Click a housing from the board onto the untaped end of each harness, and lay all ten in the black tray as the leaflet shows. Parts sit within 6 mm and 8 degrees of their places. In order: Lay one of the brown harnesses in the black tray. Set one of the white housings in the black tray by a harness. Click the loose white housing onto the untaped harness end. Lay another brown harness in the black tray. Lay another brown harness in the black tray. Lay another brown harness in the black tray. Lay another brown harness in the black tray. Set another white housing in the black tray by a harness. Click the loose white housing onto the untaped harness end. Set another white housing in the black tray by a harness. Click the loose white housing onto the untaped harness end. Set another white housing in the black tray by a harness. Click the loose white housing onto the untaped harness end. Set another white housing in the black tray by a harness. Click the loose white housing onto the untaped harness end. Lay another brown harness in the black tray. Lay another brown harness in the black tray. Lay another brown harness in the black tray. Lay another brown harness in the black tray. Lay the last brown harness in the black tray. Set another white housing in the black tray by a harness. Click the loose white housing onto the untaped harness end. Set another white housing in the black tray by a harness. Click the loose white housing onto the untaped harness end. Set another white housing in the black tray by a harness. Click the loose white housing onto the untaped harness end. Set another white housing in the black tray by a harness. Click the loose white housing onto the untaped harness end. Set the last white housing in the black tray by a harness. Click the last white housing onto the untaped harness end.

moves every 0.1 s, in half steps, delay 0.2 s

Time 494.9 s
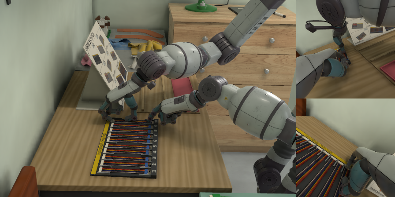C525 R477672567498600500400498499027t524527632i524595636m509555593e587624650 L525671560491595529599510496000t544404617i540364650m507450581e646640473

R526514500501498498500t500498501i502484497
R528514499501496498500i503481496 Li493532506
R526516500500496497500i503478495
R521516499i504476494
Ri504473492
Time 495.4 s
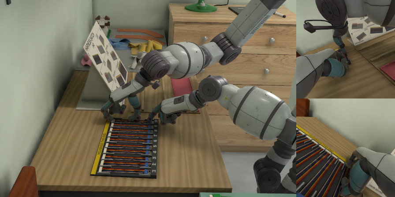C525 R480672567497600500400497497032t524525634i523601637m509555593e589625651 L524671560491595529599510496000t544404617i540364650m507450581e646640473

Rt501499500i504471491
R516516499t500499501i502483498
R508516499t500502501i502485499m500500498
R504516498t500506500i502482498m500499496
R501518498t501508499i503480497
